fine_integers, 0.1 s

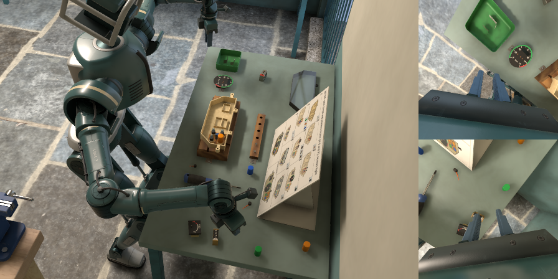R 527 -407 127, 18 18 -97, 75 -66 1, 34. L 270 449 150, 1 0 -100, 46 -89 1, 22. Base. Camera 579 -1102 1256, -12 66 -74, 98 21 3
52726,-40735,12692,-27571,-12463,-3647,3424,26954,44946,15017,30496,7402,169,2245,0,0,0

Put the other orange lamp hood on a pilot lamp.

53193,-42375,12689,-28739,-9779,-3873,3424,26979,44971,14998,30495,7404,170,2245,1,-1,0
